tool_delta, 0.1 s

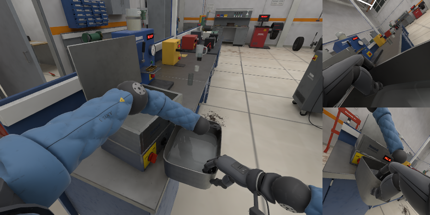R 169 478 309, -34 90 27, -45 -40 80, 11, tips 17 33 123, 25 63 124, 6 57 125, -13 55 121. L 133 488 628, -10 89 45, 12 46 -88, 12, tips 17 -27 123, 24 -56 123, 6 -57 125, -13 -54 121. Head 36 32. Camera 565, 0 53 85, 100 0 0

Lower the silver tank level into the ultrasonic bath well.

R500502495499500499489t501531486i500486495m500489493r500498499 L501498495503500500488t504468487i499513495m500511495r500505498 E500500
